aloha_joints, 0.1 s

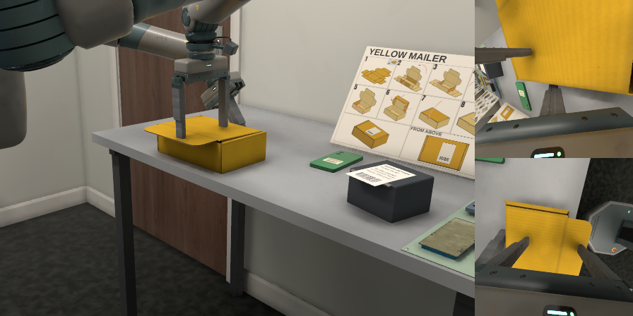R joints 107 11 -116 94 -76 66 -13, 599 7 92, 2 0 -100, -100 0 -2, 128. L joints 85 20 -102 60 -52 54 24, 759 14 37, 0 -62 -79, 0 79 -62, 0. Torso joints 655. Base. Camera -205 -858 403, 70 65 -31, 69 -73 2
[1.483, 0.349, -1.785, 1.039, -0.901, 0.951, 0.419, 0.00, 1.862, 0.184, -2.028, 1.641, -1.321, 1.161, -0.230, 1.00, 0.655, 0.000, 0.000, 0.000]

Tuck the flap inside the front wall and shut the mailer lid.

[1.490, 0.374, -1.797, 1.106, -0.916, 0.920, 0.453, 0.00, 1.886, 0.181, -2.068, 1.735, -1.445, 1.094, -0.098, 1.00, 0.655, 0.000, 0.000, 0.000]
